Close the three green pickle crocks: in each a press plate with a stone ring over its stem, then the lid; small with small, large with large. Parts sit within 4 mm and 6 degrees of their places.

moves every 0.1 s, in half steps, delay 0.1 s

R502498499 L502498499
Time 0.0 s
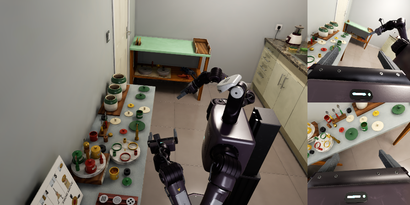C533 R558700579433573511534518592110e667688562 L522685463507510599596472496110e555734363

R502496499 L502496499
R502486499e500488500 L502488499e500488500
R502474499e500474500 L502474499e502476499
R503464498e500464500 L503464496e502464499
R503456498e499460503 L503456496e497458499
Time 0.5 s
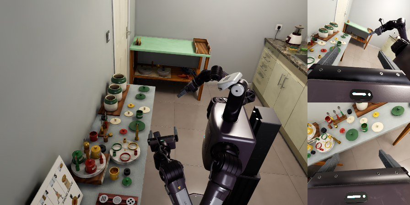C533 R558695579433573511534518592110e667683562 L522680463507510599596472496110e554729363

R501448497e496454505 L502450499e493456499
R501454497e497458504 L502454499e494458501
R502460499e498462501 L502460499e498462501
R502460499e500462500 L502460499e500462500
R502460499e500460500 L503458498e500460500
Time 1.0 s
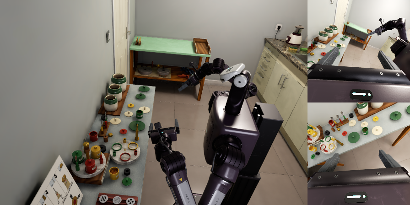C533 R558683579433573511534518592110e666672563 L522667463507510599596472496110e553718363

R502462499e500460500 L503462498e503462501
R502460499e500460500 L502462499e503462501
R503458498e500460500 L502460499e500460500
R503458498e500460500 L502458499e500460500
R502458499e500460500 L503458498e500458500
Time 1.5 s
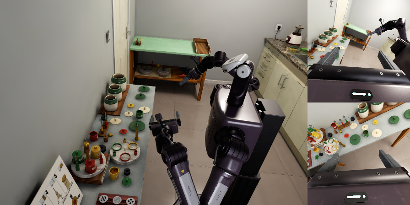C533 R558673579433573511534518592110e666663563 L522657463507510599596472496110e553709363

R502458499e498458501 L503456496e500458500
R502460499e500458500 L501460497e502460499
R501460497e500460500 L502462499e502462499
R501460497e500462500 L502460499e500462500
R503464498e502464499 L502464499e503462501
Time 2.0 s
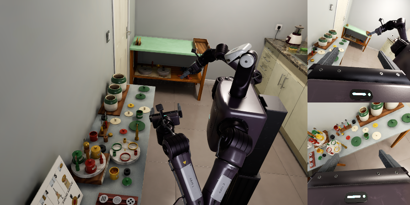C533 R558661579433573511534518592110e667651563 L522646463507510599596472496110e553697363

R503474498e504470495 L503474498e510468501
R502486499e503482496 L503486498e507484501
hold
hold
hold
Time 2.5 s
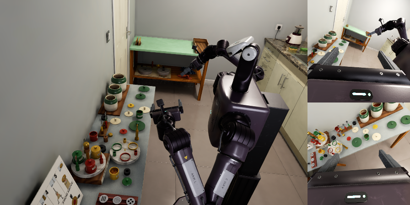C533 R558657579433573511534518592110e667645562 L522642463507510599596472496110e555691363

hold
R502500499500500500460
R494514506500502500460
R484530513502502499460
R472550525503504498500 L502500499
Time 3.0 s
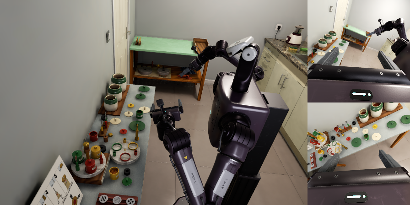C533 R556661581433573512535517592103e667645563 L522642463507510599596472496110e555691363

R464568534504506500460
R457578538504508500460
R455580539503508498460e475494532 Le498500501
R456580540503506498500e468494536
R456580540506506499500e466494537 Le500500500
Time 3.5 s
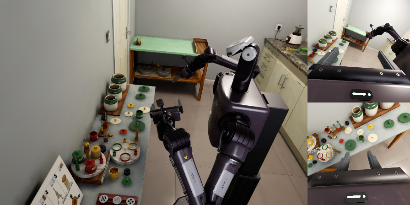C533 R543682592435574517540514590034e661643570 L522642463507510599596472496110e555691363

R458580539506508499500e461494538 Le500498500
R457580538504508500500e454494541 Le498498501
R455580539504508500500e448496543 Le498500501
R455580539505508497500e440498545
R455580539505508497500e436500545
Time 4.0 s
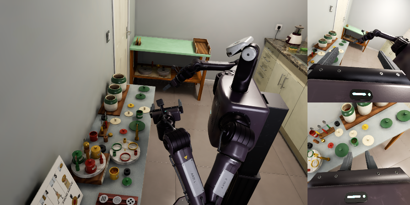C533 R531705603439575525547509588034e648641581 L522642463507510599596472496110e555691363

R455580539504508500500
R455580539504506500500
R455578539504506500500
R455580539504508500500
R455580539503508498500
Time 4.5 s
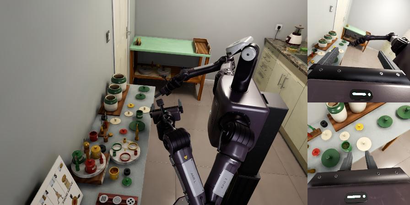C533 R519726614441575531552506585034e632641590 L522642464507510599596472496110e555691363

R453578540505506497500
R453576540506506499500
R456576536504508500500
R458572532504506500500
R468554525503504501500e420522492
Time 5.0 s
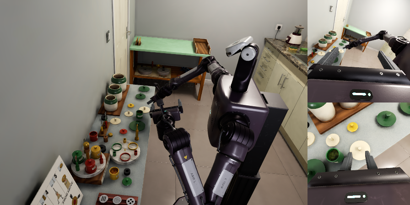C533 R506749625445575538558501582034e605646594 L522642464507510599596472496110e555691363

R479536516502504499500e442518491
R488514507e469514494
Re487508498
R502496499
hold
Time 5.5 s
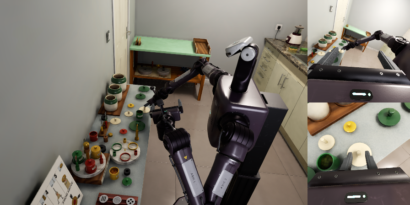C533 R502756628446574540560500580034e593650593 L522642463507510599596472496110e555691363

hold
hold
R501496497
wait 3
R494506501
R486518508
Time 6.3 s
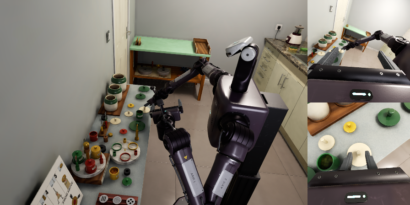C533 R502757629446574540560500580034e592650593 L522642463507510599596472496110e554691363

R483530510
R483538510
R490534506
R498522501
R502508499
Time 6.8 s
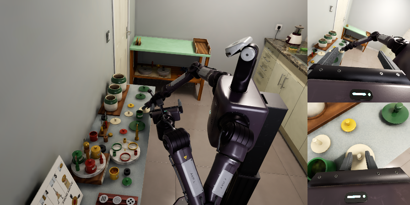C533 R498766631447575540559500580034e584656590 L522642464507510599596472496110e554691363

hold
hold
hold
R502498499501500502473
hold
hold
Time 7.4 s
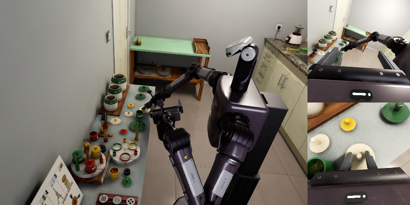C533 R498766631446574540560500580034e584657589 L522642464507510599596472496110e555691363

hold
hold
hold
hold
hold
R503494496
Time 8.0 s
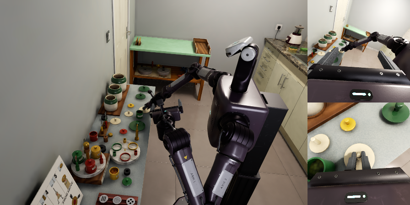C533 R498766631446574540560500580013e584657589 L522642463507510599596472496110e555691363

R502480495500498500500
R501460493500494500500
R500436479500490500500
R503416464500488500500
R503410448500484500500
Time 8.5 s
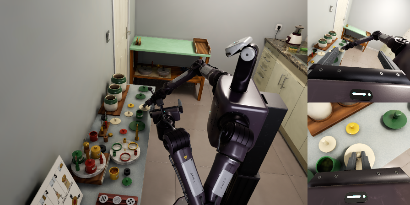C533 R498756628444574537555500583013e589652592 L522642464507510599596472496110e555691363

R502416435500484500500
R502424421500484500500
R502430414500482500500
R503438407500482500500
R504446404500484500500
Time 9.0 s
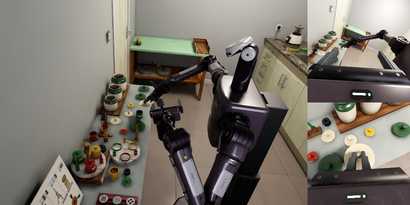C533 R498734605439574527540500592013e608644594 L522642464507510599596472496110e554691363

R505454401500484500500
R503458398498484501500
R504466397498484501500
R506476403500484500500
R506486424500488500500
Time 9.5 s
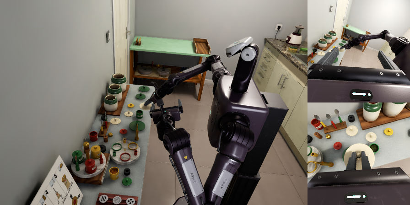C533 R499724578435574517525500597013e610643594 L522642463507510599596472496110e554691363

R502492446500492500500
R502496471
hold
hold
hold
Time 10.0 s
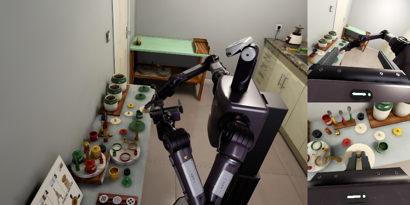C533 R499723571435574515522500598013e609643594 L522642463507510599596472496110e554691363

hold
hold
B503494505
B509485513
B515475522
B520465529
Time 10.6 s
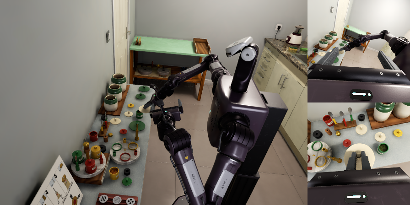C533 R495722571434574513519499598013e601643601 L521641464505510599596472498110e556691367

B525457536
B529452541
B532448545
B533446547
B533447547
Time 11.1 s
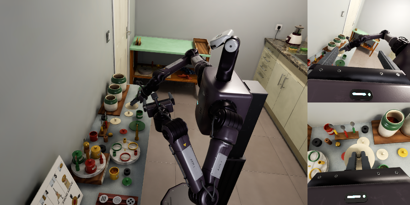C533 R471723580433574504506500600013e574643621 L510642477491510599595472511110e558691383

B531450544
B528454541
B525459536
B520466529
B514476521
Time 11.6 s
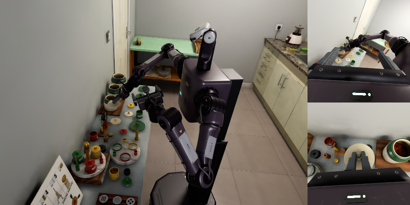C533 R437723584434574492488500599013e530643643 L494642490474510596592472528110e559691407

B508486512
hold
hold
hold
hold
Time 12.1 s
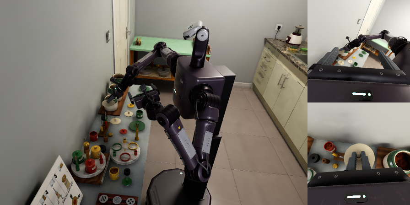C533 R432723584434574490485500599013e525643645 L492642491471510595591472531110e559691410

hold
hold
hold
hold
hold
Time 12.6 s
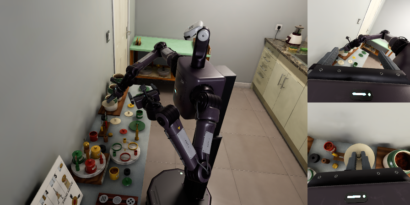C533 R432723584434574490485500599013e525643645 L491642492471510595591472531110e558691410

hold
R504498519500504500500
R503498542500510500500
R504498569500514500500
R506496588500518500500
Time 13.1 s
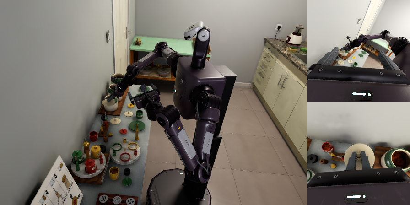C533 R432723590434575493490500600013e530643647 L491642492471510595591472531110e558691410

R505496600500522500500
R505496603501524502500
R506496605501524502500
R506496605500524500500
R507496604500524500500e529500502
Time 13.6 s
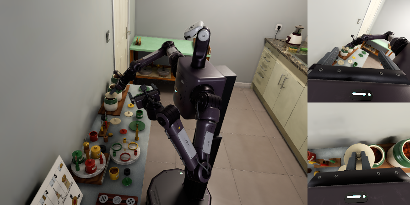C533 R433723616433574506509500600013e540641649 L492642492471510595591472531110e558691410

R507496604502522499500e524504503
R506496602502522499500e517504502
R505496603501524502500
R507496604501524502500
R507496604500524500500
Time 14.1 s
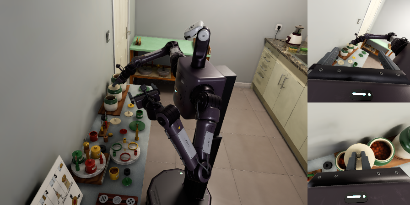C533 R434722646437574521531500595013e547641649 L492642492471510595591472531110e558691410

R506496602500524500500
R506496602501522502500
R509494603503522501500
R509494603502524499500e483506498
R507496599500524500500e477508499
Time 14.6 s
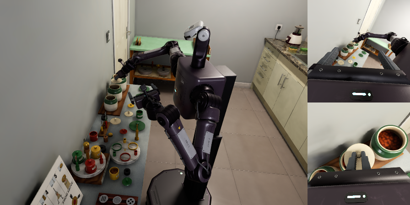C533 R436722678444574536553500585013e545641649 L491642492471510595591472531110e558691410

R507496590501520502500e474504498
R508496571501516502500
R506494547500512500500
R504494523
hold
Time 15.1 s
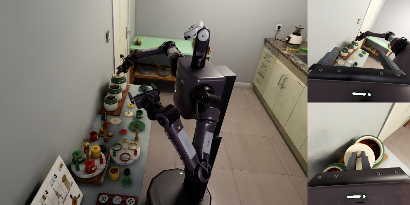C533 R437722698450574544566500575013e541642649 L491642492471510595591472531110e558691410

R503496498
hold
hold
hold
R501498511
R497500524
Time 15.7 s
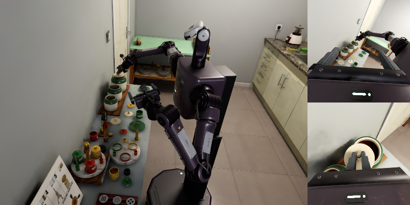C533 R437722699450575544566500575013e540642649 L492642492471510595591472531110e558691410

R497508536
R496516541
R498520533
R500520516
R503524505
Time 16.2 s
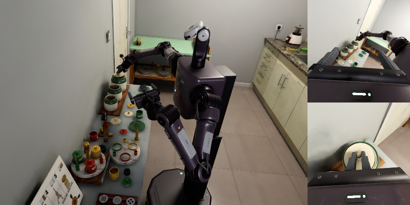C533 R435727708450575544566500575013e533643648 L491642492471510595591472531110e558691410

R504532500
R503544498
R503552498
R502542499
R503524498
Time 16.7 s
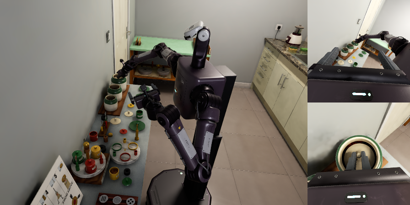C533 R436739709450575544566500575013e527645646 L491642492471510595591472531110e558691410

R504508495
hold
hold
hold
R502500499500500500513
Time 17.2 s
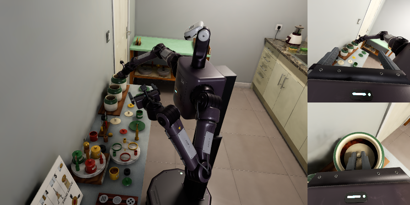C533 R436741708450574544566500575013e525646645 L492642492471510595591472531110e558691410

hold
hold
hold
hold
hold
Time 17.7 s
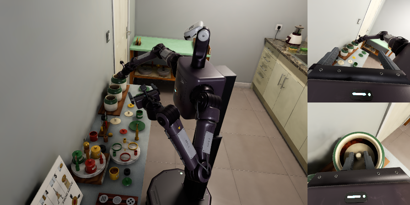C533 R436741709450574544566500575026e524646645 L491642492471510595591472531110e558691410

R502492499
R502482499
R502470499
R503448498
R505432493
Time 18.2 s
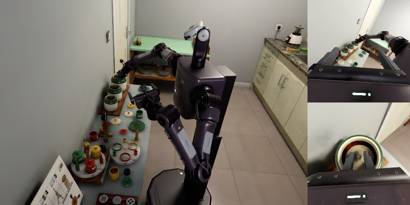C533 R436735709450574544566500575026e528644646 L491642492471510595591472531110e558691410

R516436463498494497500
R526450428496488493500
R531468407496488493500e568496510
R535484398496486493500e560500505
R536496395495486491500e548500503
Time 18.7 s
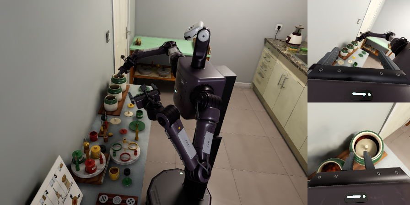C533 R442723689450578537559499581026e546642649 L492642492471510595591472531110e558691410

R536506395495486491500e537500500
R536514395495486491500
R537516397495486491500
R537522397495486491500
R538528399496486493500e512500500
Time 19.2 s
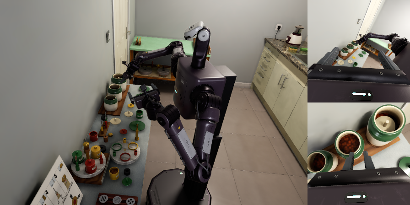C533 R451727661452583528547498588026e555641649 L492642492471510595591472531110e558691410

R536532400496486493500e504504500
R533536404495486491500
R533544406495486491500
R534550408495486491500
R534556413495486491500
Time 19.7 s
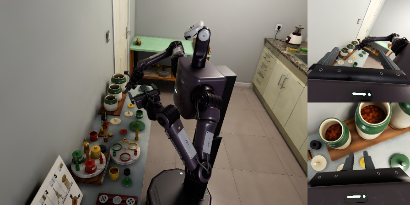C533 R459737637455587519536498593026e554640649 L492642492471510595591472531110e558691410

R531562416496486493500
R528564423496488493500
R526564431496488493500
R519552448497490495500
R515536464496492497500
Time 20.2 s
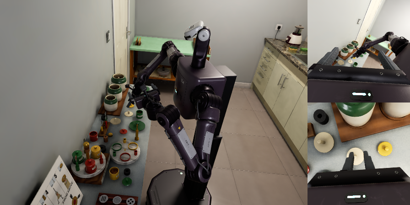C533 R467755616460591511524499597026e540642649 L491642492471510595591472531110e558691410

R509518483
hold
hold
R502498499
R500502500500500500508
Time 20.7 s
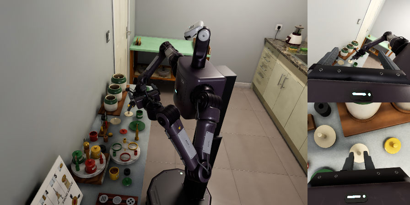C533 R468759613460591509522500598026e535643648 L492642492471510595591472531110e558691410

R497516499
R496530500
R496534500502500499500
R497530499
R502518499
